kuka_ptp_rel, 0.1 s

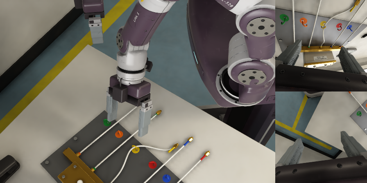R joints -26 17 10 98 0 55 26, 413 -16 211, 0 0 -100, 0 100 0, 94. L joints -15 7 33 119 -61 38 114, 356 236 110, 13 53 -84, -71 64 30, 94. Torso joints 722. Base. Camera 374 698 1008, -5 -52 -85, -99 10 0

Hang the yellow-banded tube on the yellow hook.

R: PTP_REL {A1 0.06, A2 0.11, A3 -0.02, A4 -0.10, A5 0.02, A6 0.04, A7 -0.07}
L: PTP_REL {A1 -0.52, A2 -1.90, A3 -0.72, A4 1.37, A5 1.31, A6 -0.16, A7 -0.33}
